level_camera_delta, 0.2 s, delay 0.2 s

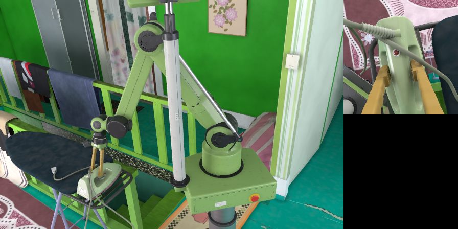R -448 1003 1217, -20 94 -28, -83 -1 56, 36. Camera 1908, -3 50 87, 100 7 0

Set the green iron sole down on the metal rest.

R500515500500499500526
